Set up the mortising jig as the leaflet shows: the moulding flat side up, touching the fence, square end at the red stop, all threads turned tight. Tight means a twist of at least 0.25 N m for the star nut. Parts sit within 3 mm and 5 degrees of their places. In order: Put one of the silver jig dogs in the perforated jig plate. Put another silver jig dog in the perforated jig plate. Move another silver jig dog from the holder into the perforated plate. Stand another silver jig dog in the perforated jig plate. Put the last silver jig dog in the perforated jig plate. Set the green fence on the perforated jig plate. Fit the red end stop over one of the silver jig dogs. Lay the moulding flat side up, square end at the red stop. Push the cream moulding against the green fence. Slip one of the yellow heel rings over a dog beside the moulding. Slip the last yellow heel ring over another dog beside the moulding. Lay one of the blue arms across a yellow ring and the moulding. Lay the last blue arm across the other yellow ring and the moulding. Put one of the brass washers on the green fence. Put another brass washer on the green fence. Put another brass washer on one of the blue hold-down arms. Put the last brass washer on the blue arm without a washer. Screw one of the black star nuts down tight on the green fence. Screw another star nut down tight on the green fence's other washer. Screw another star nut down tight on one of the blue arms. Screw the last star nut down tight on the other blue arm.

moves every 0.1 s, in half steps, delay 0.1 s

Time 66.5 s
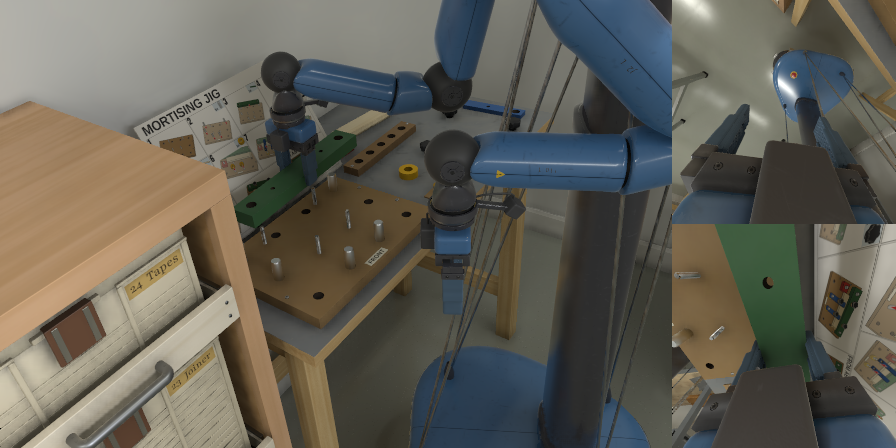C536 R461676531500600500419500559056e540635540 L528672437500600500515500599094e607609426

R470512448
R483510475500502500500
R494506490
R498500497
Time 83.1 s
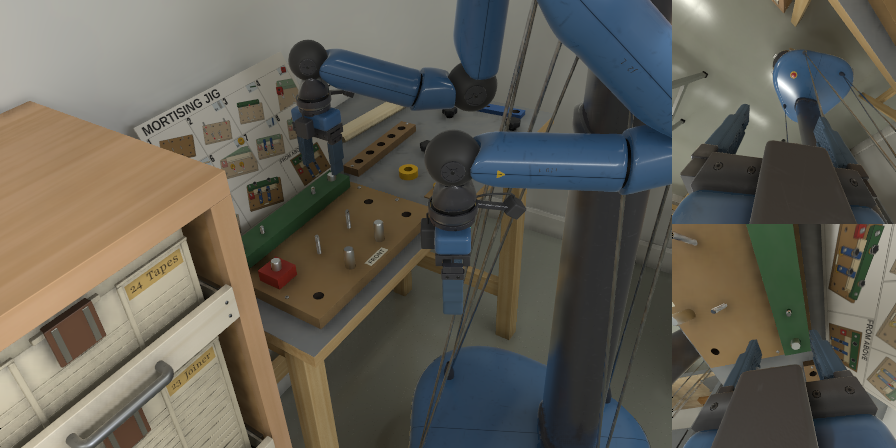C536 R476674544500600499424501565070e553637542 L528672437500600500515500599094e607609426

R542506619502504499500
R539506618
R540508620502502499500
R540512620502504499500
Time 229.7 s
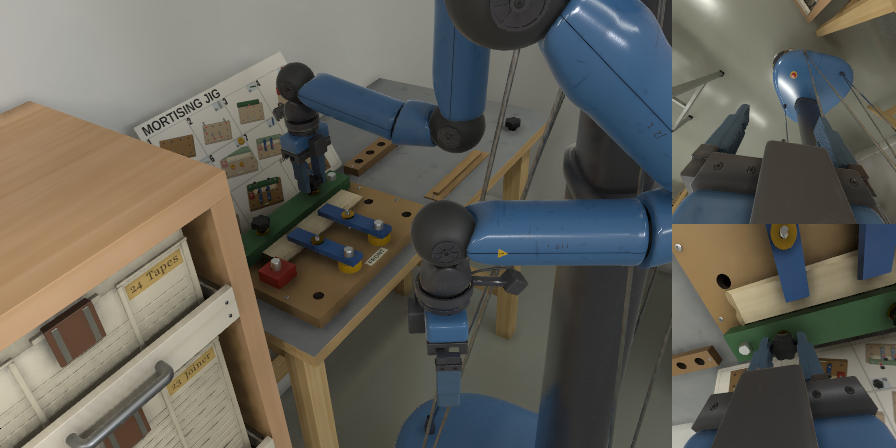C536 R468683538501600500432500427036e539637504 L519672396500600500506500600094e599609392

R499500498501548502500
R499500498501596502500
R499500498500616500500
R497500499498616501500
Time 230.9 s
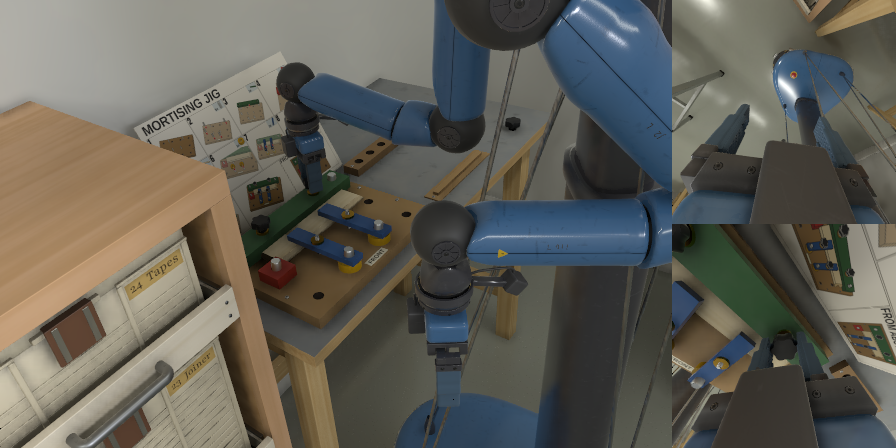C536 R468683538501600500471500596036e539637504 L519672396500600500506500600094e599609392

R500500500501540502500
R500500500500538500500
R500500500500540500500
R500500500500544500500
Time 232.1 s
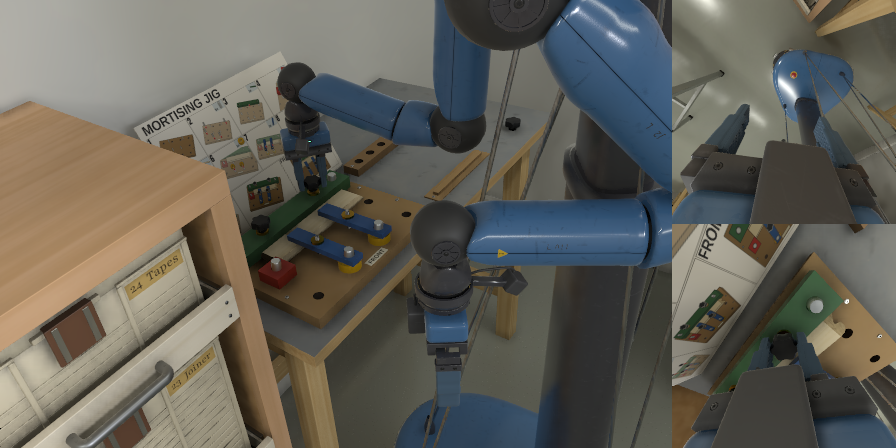C536 R468683538500600500600500509036e540637503 L519672396500600500506500600094e599609392

R499500498500616500500
R499500498500616500500
R499500498500616500500
R499500498500616500500
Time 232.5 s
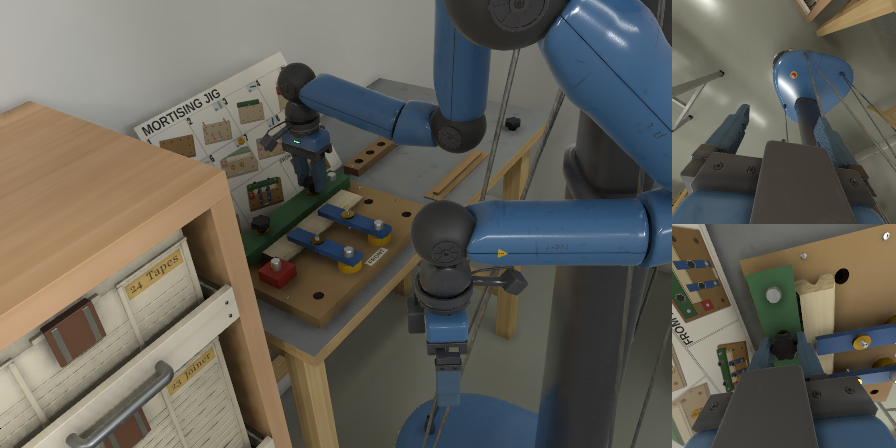C536 R468683538500600500570500429036e540637503 L519672396500600500506500600094e599609392

R499500498500618500500
R499500498500610500510
R499500498500568500500
R499500498500524500500
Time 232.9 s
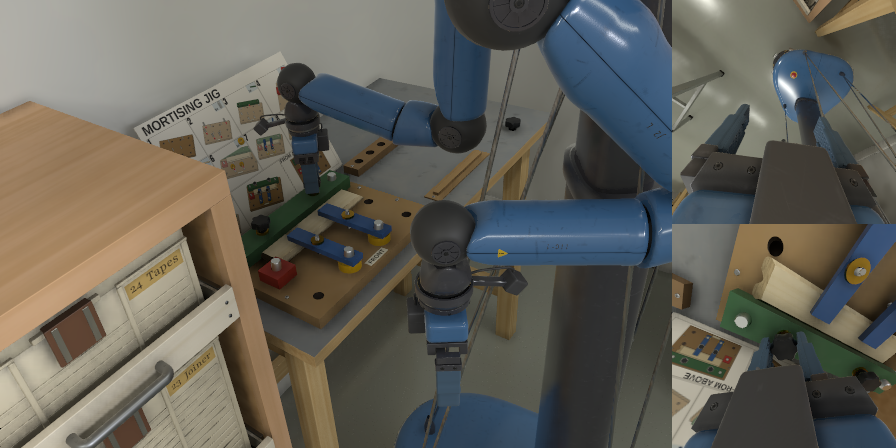C536 R468683538500600500492500400036e540637503 L519672396500600500506500600094e599609392

hold
hold
R500500500
R501500502500492500500
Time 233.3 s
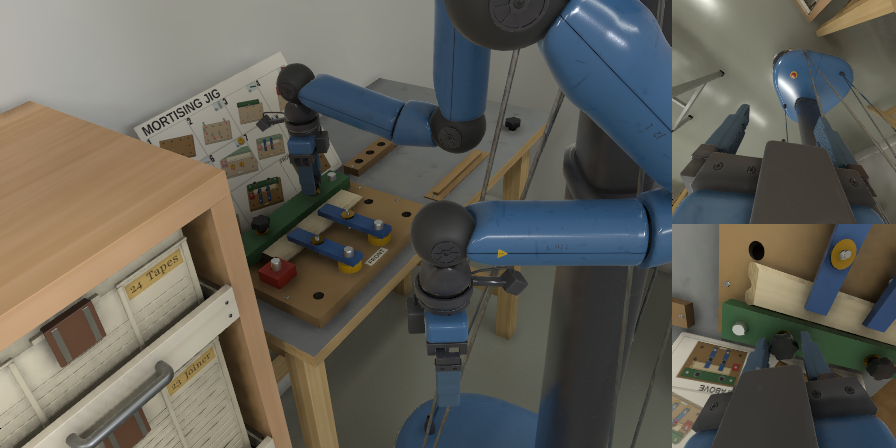C536 R468683537500600500481500402046e540637503 L519672396500600500506500600094e599609392

R501500502500452500500
R500500500500408500500
R500500500500388500500
R500500500500386500500
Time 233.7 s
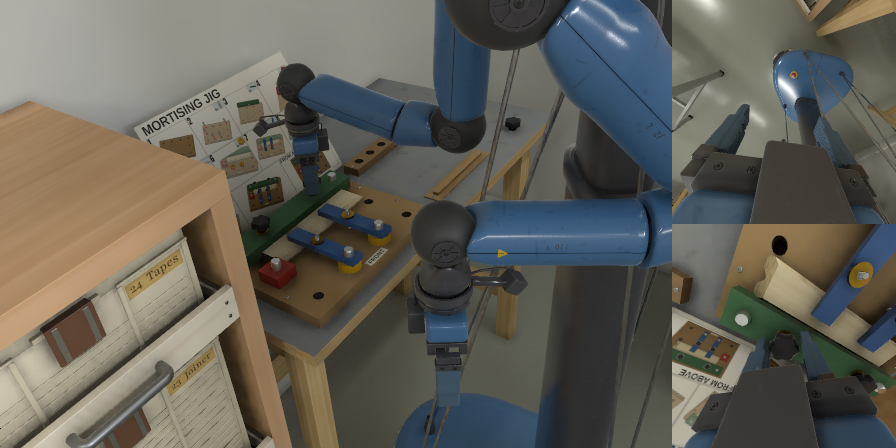C536 R468683538500600500517500401046e540637503 L519672396500600500506500600094e599609392

R500498500500386500500
R500498500499384498500
R500500500499384498500
R500500500500386500500
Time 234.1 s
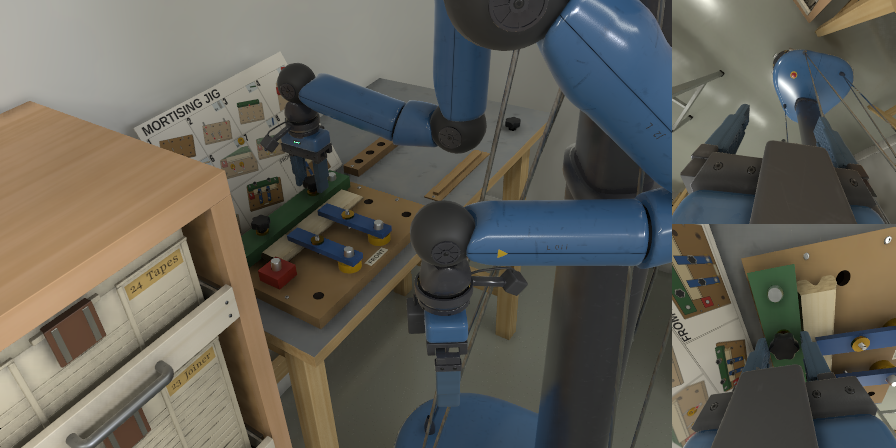C536 R468683538500600500586500449046e539637503 L519672396500600500506500600094e599609392

R500500500500386500500
R500500500500384500500
R500500500500384500500
R500500500500386500500
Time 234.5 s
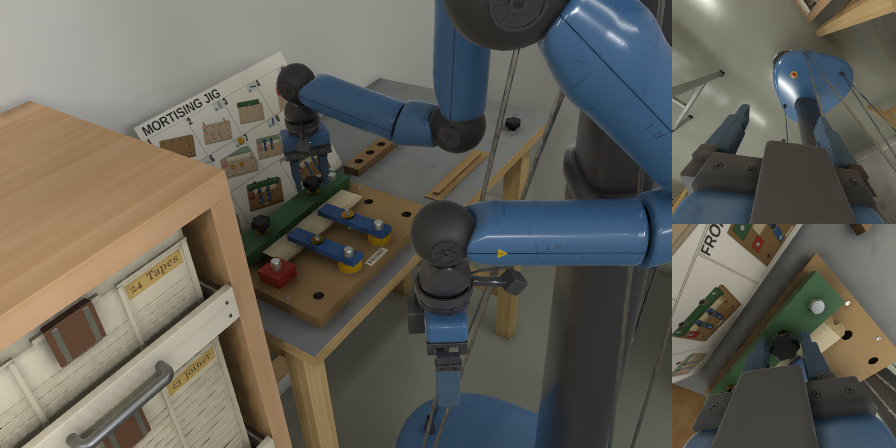C536 R468683538500600500594500533046e540637503 L519672396500600500506500600094e599609392

R500500500500386500500
R500500500500386500500
R500498500500384500500
R500498500500386500500
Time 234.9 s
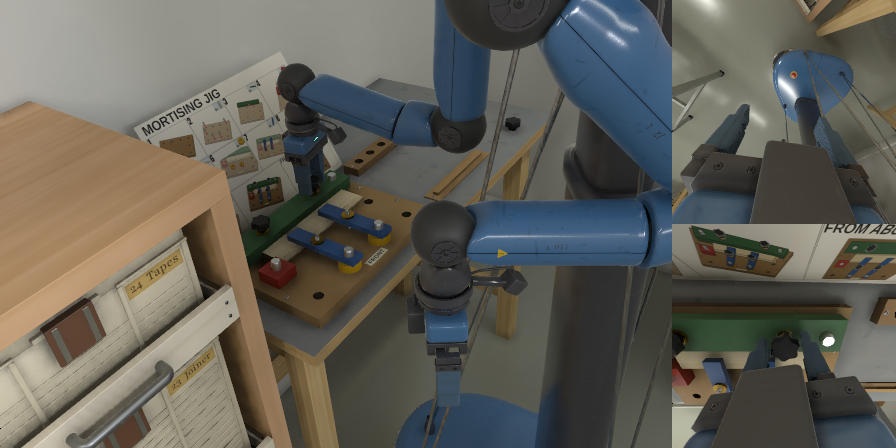C536 R468683538500600500536500593046e540637503 L519672396500600500506500600094e599609392

R500500500500386500500
R500500500500386500500
R500500500500384500500
R500500500502384499500
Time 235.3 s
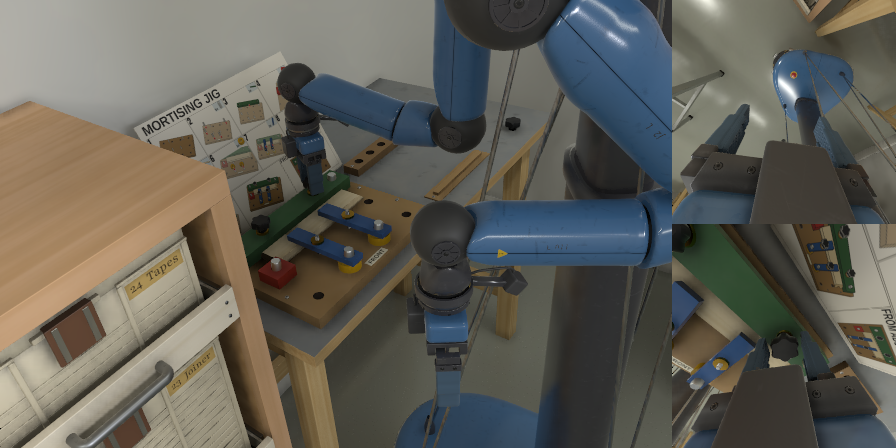C536 R468683538500600500452500588046e540637503 L519672396500600500506500600094e599609392

R500500500502386499500
R500500500500386500500
R500500500500384500500
R500498500500384500500
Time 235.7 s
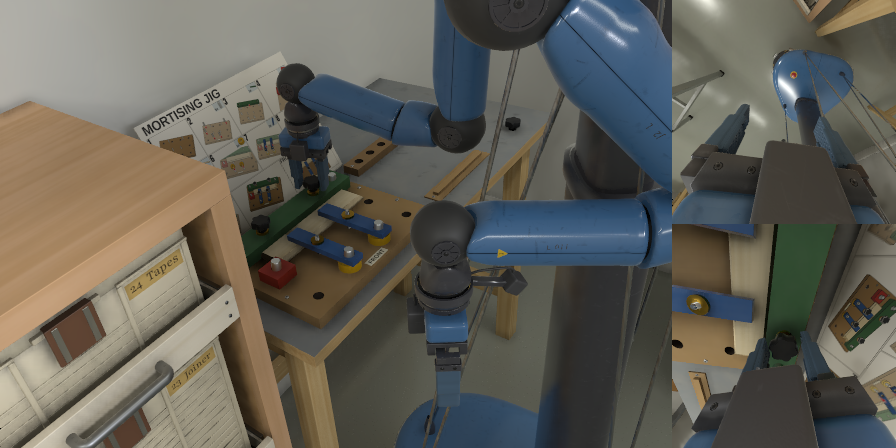C536 R468683538500600500402500520046e539637503 L519672396500600500506500600094e599609392

R500498500500386500500
R500500500500392500481
R500500500500422500500
R502500499500456500500
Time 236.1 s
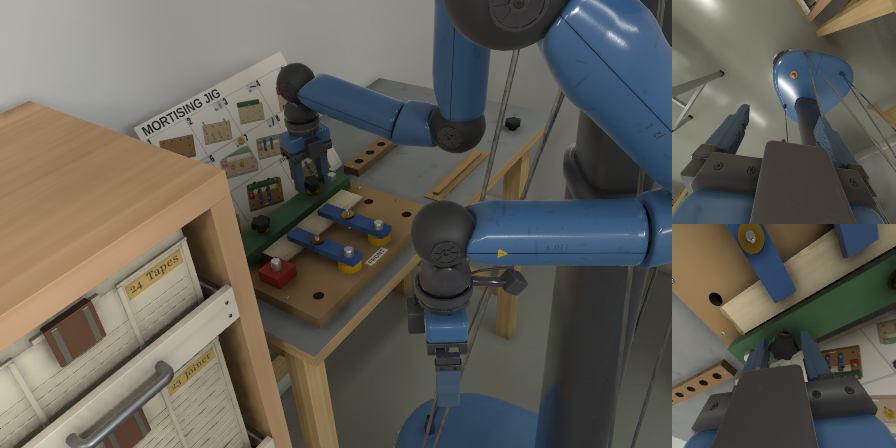C536 R468683538500600500421500439046e539637503 L519672396500600500506500600094e599609392

R500500500500482500500
hold
hold
hold
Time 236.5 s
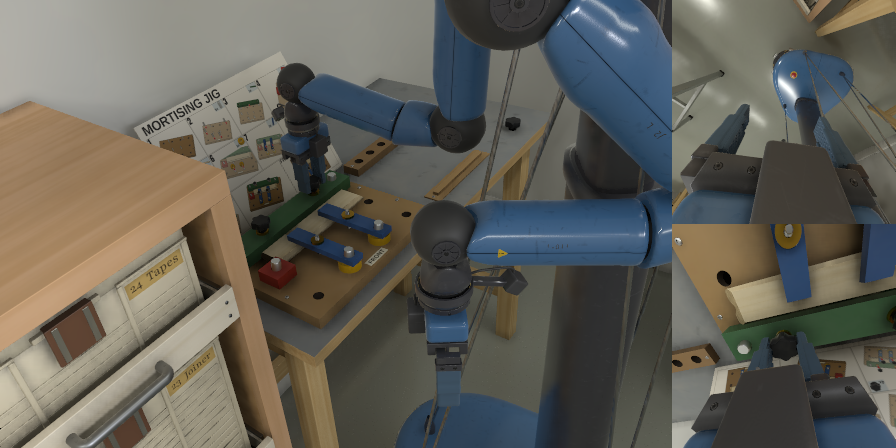C536 R468683538500600500435500424036e539637503 L519672396500600500506500600094e599609392

hold
R499500498500548500500
R499500498500598500500
R499500498500616500500
R499500498500618500500
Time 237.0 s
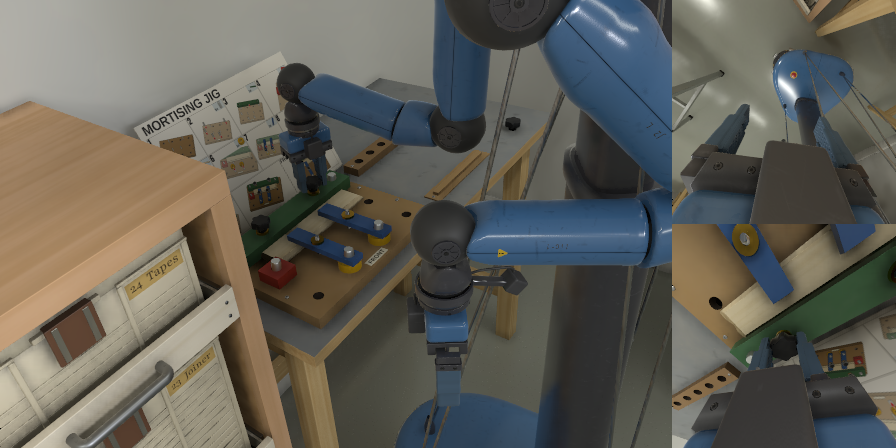C536 R468683538500600500408500462036e539637503 L519672396500600500506500600094e599609392

R499500498500618500500
R499500498500618500500
R499500498500618500500
R499500498500618500500
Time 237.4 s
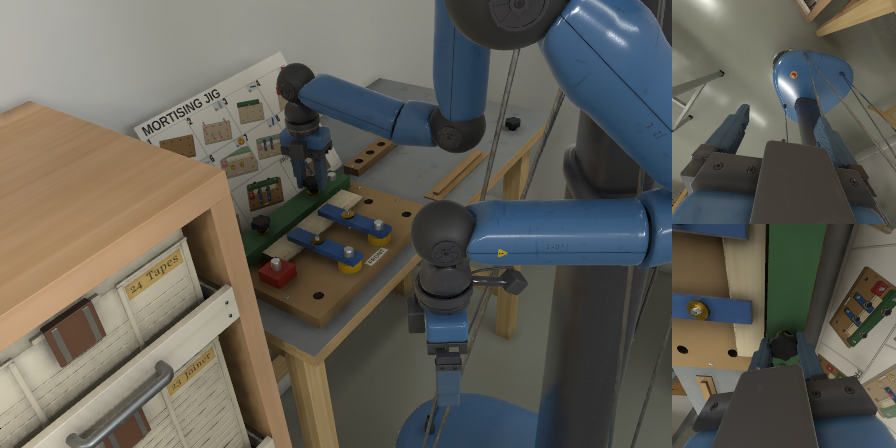C536 R468683538500600500412500547036e539637503 L519672396500600500506500600094e599609392

R499500498500618500500
R499500498500618500500
R499500498500618500500
R499500498500618500500
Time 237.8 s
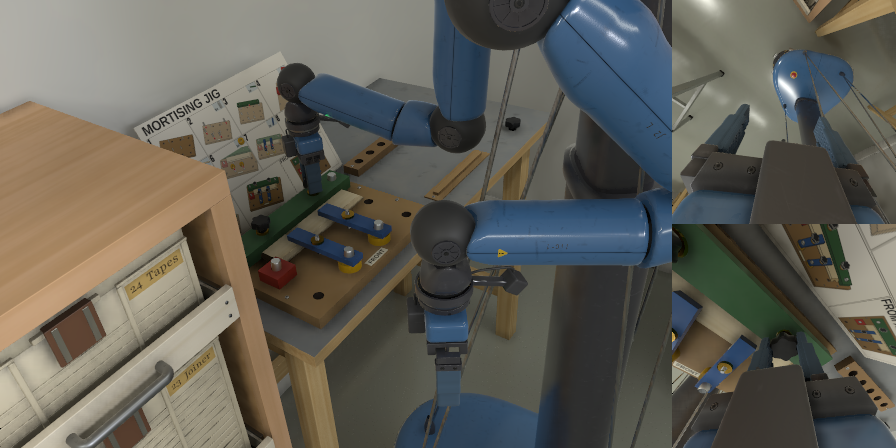C536 R468683538500600500481500598036e539637503 L519672396500600500506500600094e599609392

R497500499500618500500
R497500499502620499500
R497500499502620499500
R500500500500618500500
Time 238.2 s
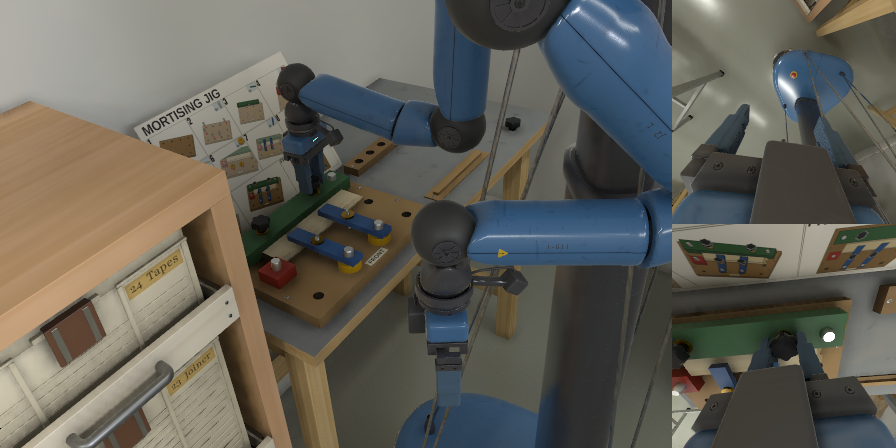C536 R468683538500600500564500577036e539637503 L519672396500600500506500600094e599609392

R500500500500618500500
R499500498500618500500
R499500498500616500500
R500500500500616500500
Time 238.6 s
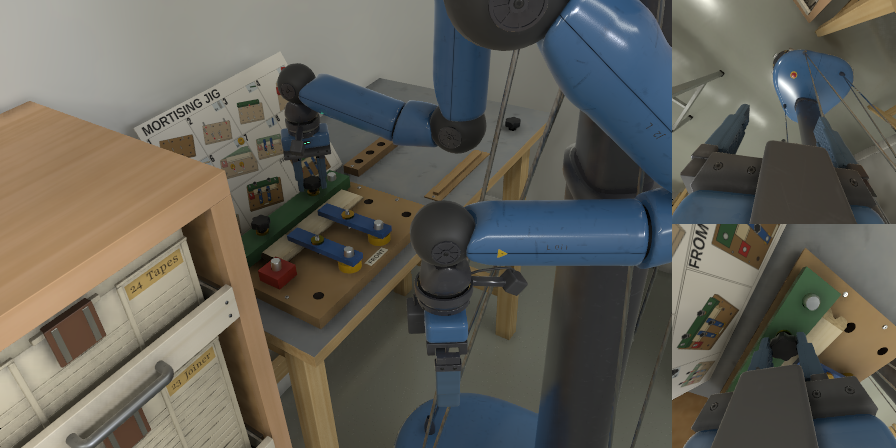C536 R468683538500600500600500499036e540637503 L519672396500600500506500600094e599609392

R500500500500618500500
R500500500500618500500
R500500500500618500500
R500500500500618500500
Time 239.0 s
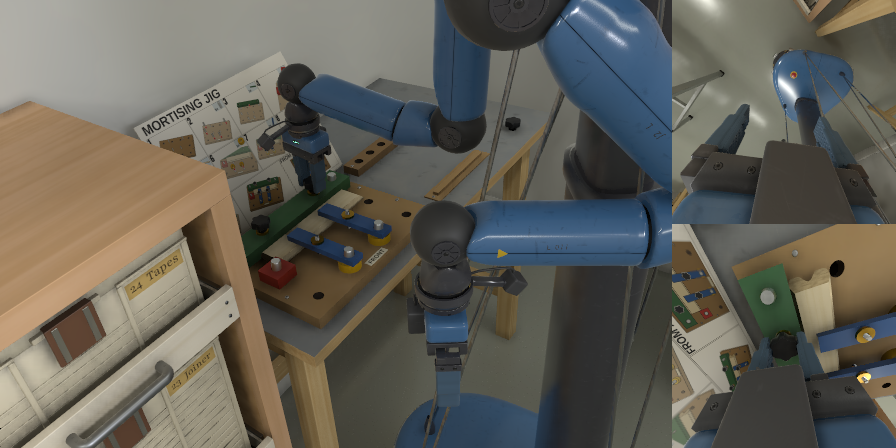C536 R468683538500600500562500422036e540637503 L519672396500600500506500600094e599609392

R499500498500616500500
R499500498500608500510
R499500498500568500500
R500500500500524500500
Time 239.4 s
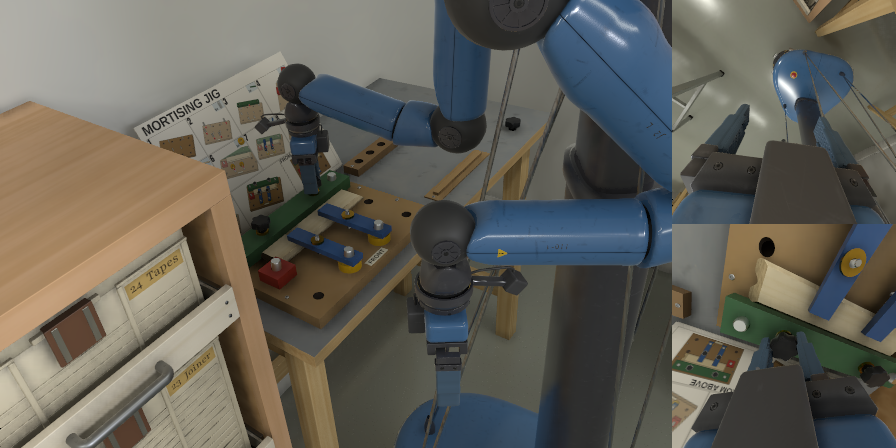C536 R468683538500600500486500401036e540637503 L519672396500600500506500600094e599609392

hold
R500500500500492500500
R500500500500452500500
R500500500500408500500
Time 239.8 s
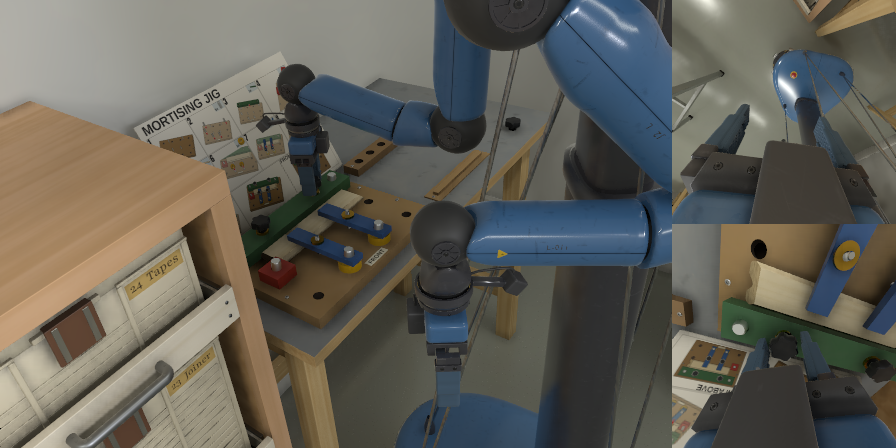C536 R468683538500600500489500401046e540637503 L519672396500600500506500600094e599609392

R500500500500390500500
R500498500500386500500
R500498500500386500500
R500500500500384500500
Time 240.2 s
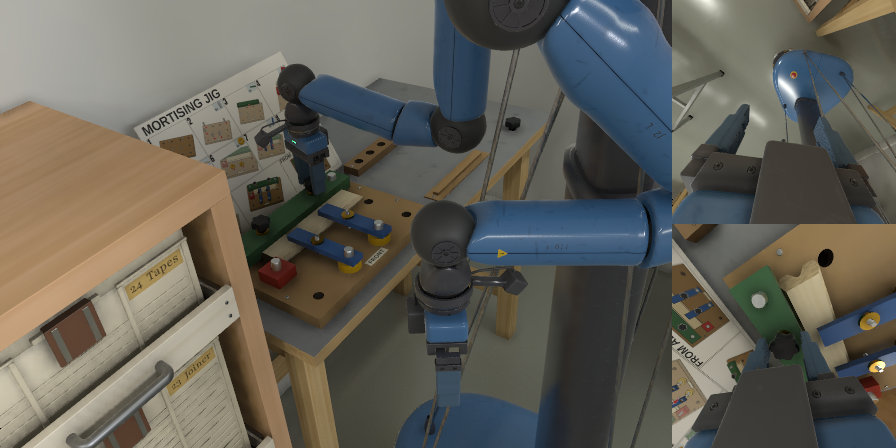C536 R468683538500600500565500424046e540637503 L519672396500600500506500600094e599609392

R500500500500384500500
R500500500500386500500
R500500500500386500500
R500500500500384500500
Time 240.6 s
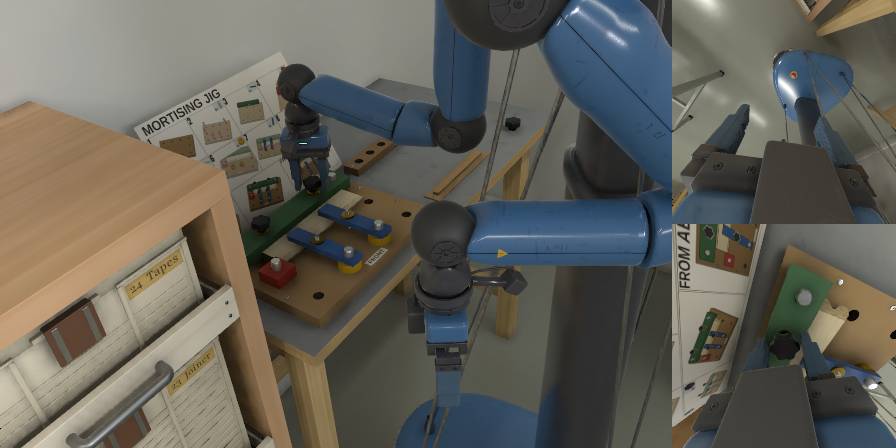C536 R468683538500600500600500501046e540637503 L519672396500600500506500600094e599609392

R500500500500386500500
R500498500500386500500
R500498500502386499500
R500500500502384499500
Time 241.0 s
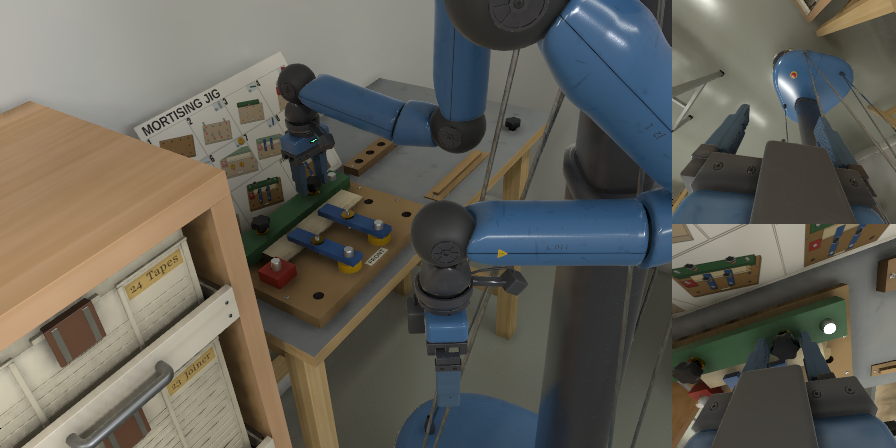C536 R468683538500600500564500577046e540637503 L519672396500600500506500600094e599609392

R500500500500384500500
R500500500500386500500
R500500500500386500500
R502500499500386500500
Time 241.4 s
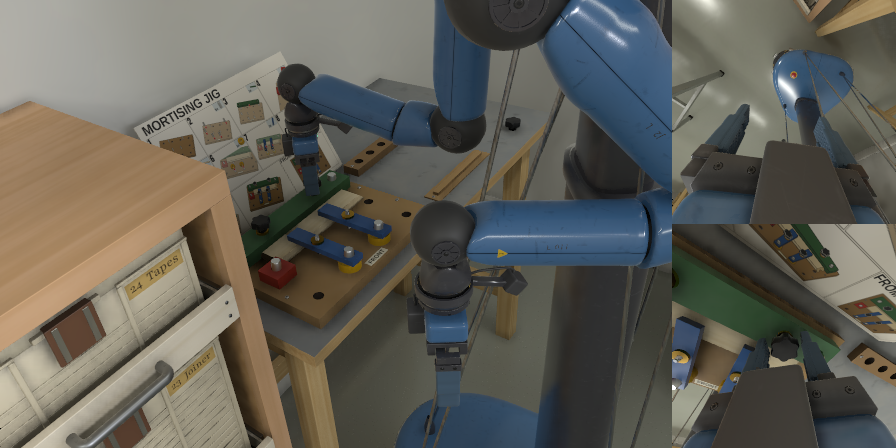C536 R468683538500600500482500598046e540637503 L519672396500600500506500600094e599609392

R500500500500384500500
R500500500500384500500
R500498500500384500500
R500498500500386500500
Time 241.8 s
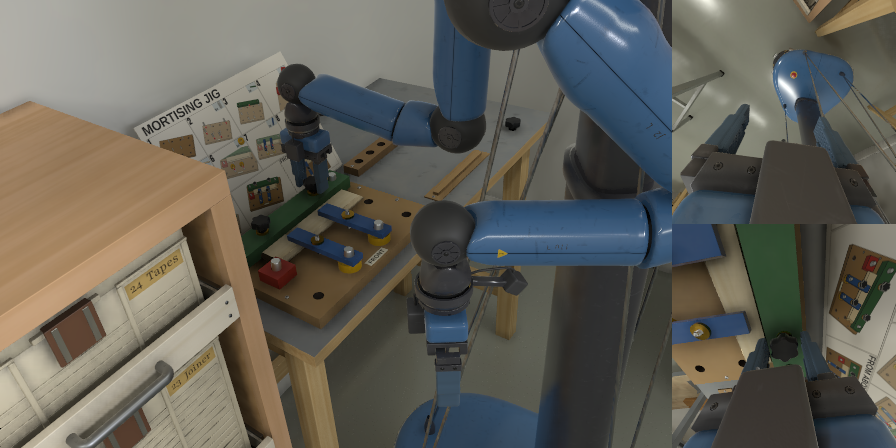C536 R468683538500600500413500550046e540637503 L519672396500600500506500600094e599609392

R500500500500386500500
R500500500500386500500
R500500500500384500500
R500500500500390500481
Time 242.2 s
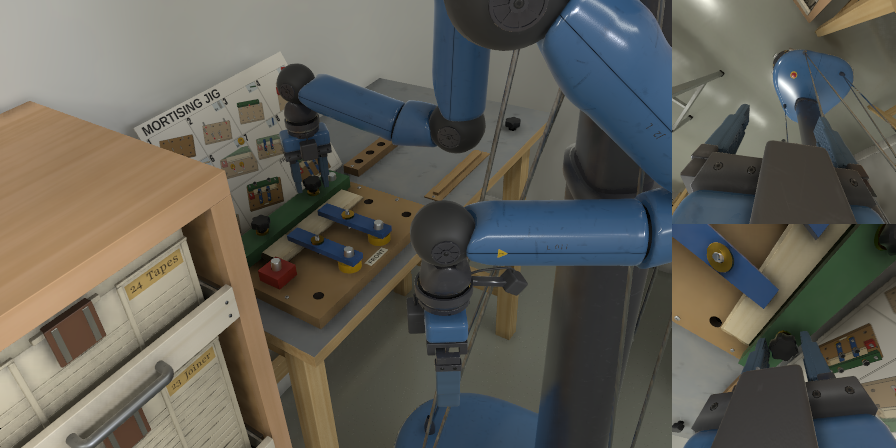C536 R468683538500600500406500466046e539637503 L519672396500600500506500600094e599609392

R500500500501422502500
R500498500501458502500
R502500499500482500500
R500500500
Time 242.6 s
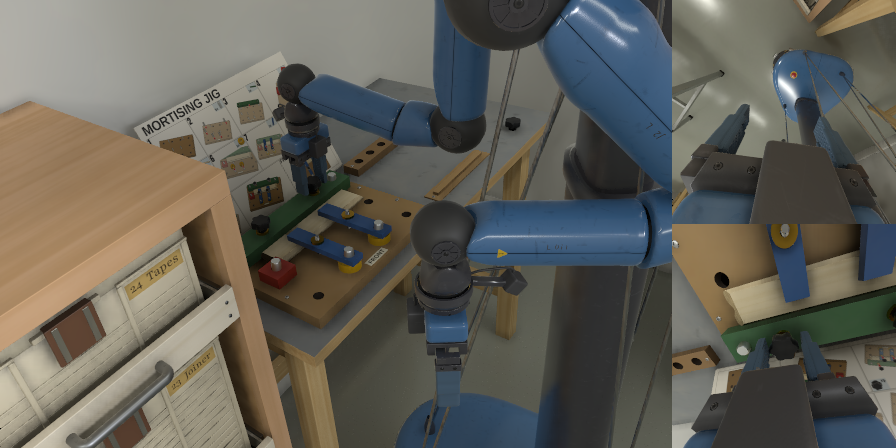C536 R468683538500600500434500425040e540637503 L519672396500600500506500600094e599609392

hold
hold
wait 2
R499500498500550500500
R499500498500598500500
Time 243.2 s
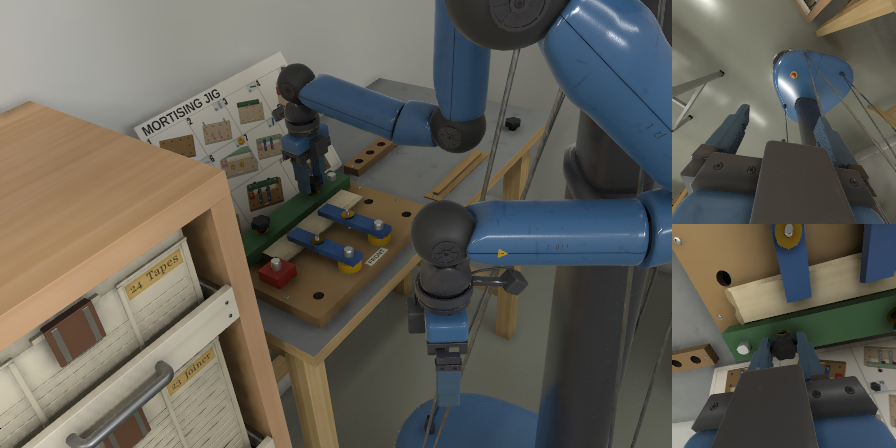C536 R468683538500600500431500427036e540637503 L519672396500600500506500600094e599609392

R499500498500616500500
R499500498500618500500
R499500498500618500500
R499500498500618500500
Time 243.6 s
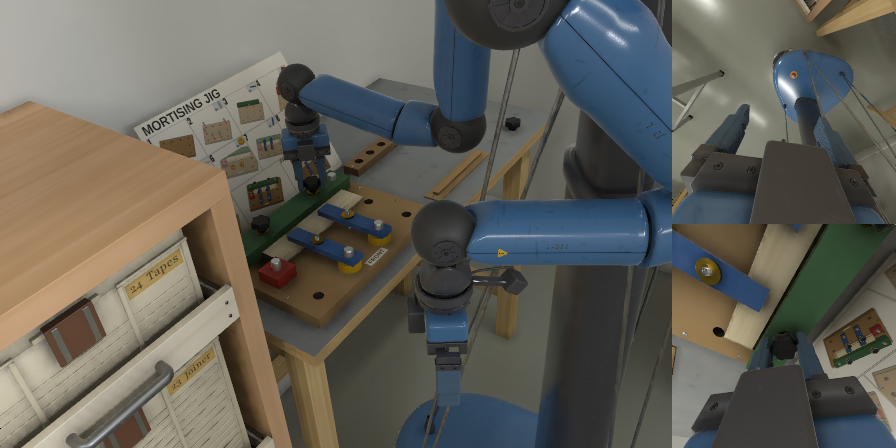C536 R468683538500600500400500505036e540637503 L519672396500600500506500600094e599609392

R499500498500618500500
R499500498500618500500
R499500498500618500500
R499500498500620500500
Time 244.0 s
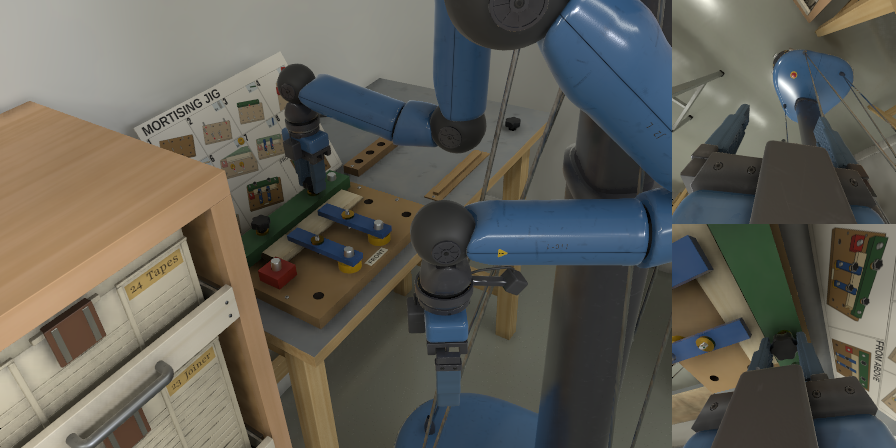C536 R468683538500600500440500580036e540637503 L519672396500600500506500600094e599609392

R499500498500620500500
R499500498500618500500
R499500498500618500500
R499500498500618500500
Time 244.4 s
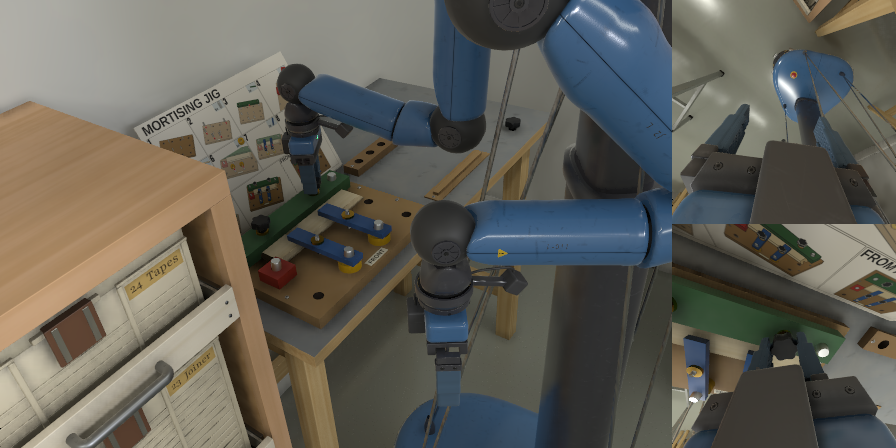C536 R468683538500600500525500597036e539637503 L519672396500600500506500600094e599609392

R499500498500618500500
R499500498500618500500
R499500498500618500500
R500500500500618500500
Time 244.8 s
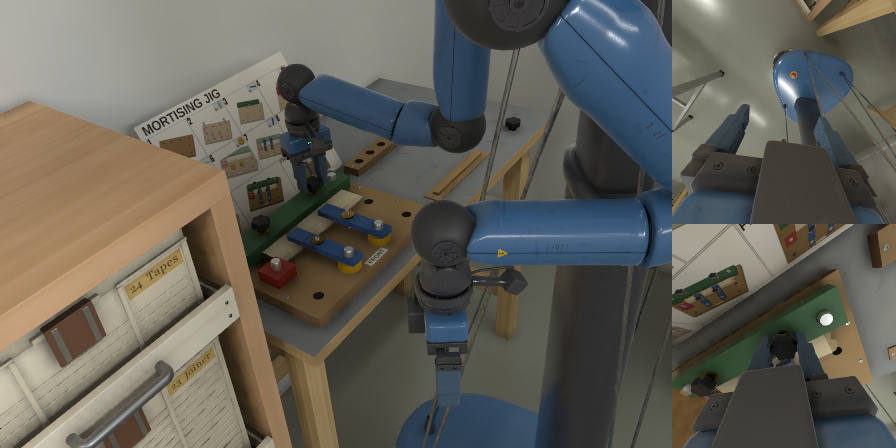C536 R468683538500600500591500542036e539637503 L519672396500600500506500600094e599609392

R500500500500618500500
R500500500500618500500
R499500498500618500500
R499500498500616500500
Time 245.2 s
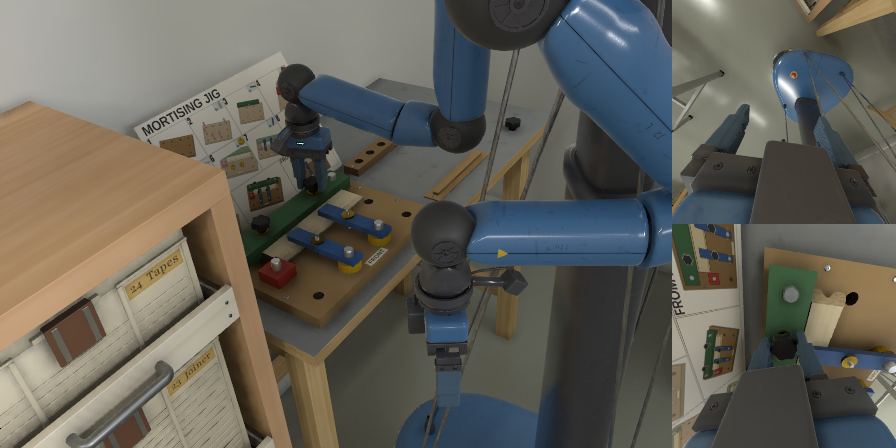C536 R468683538500600500590500456036e540637503 L519672396500600500506500600094e599609392

R500500500500616500500
R500500500500618500500
R500500500500618500500
R499500498500608500510
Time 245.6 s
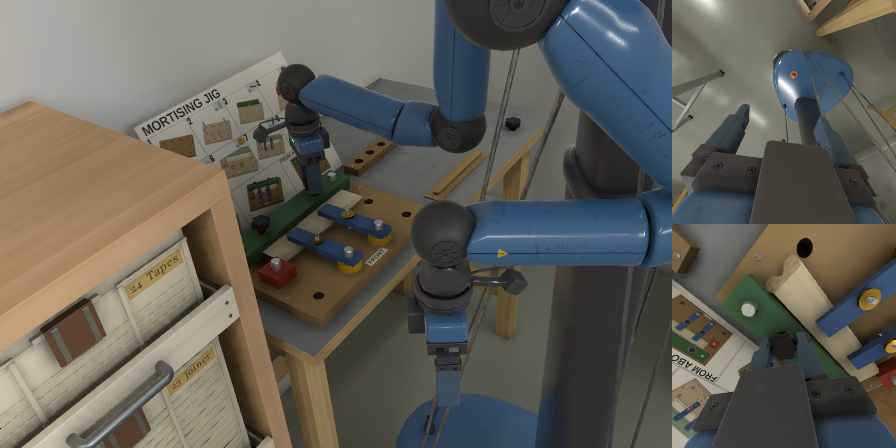C536 R468683538500600500522500403036e540637503 L519672396500600500506500600094e599609392

R499500498500568500500
R499500498500524500500
hold
R500500500500492500500
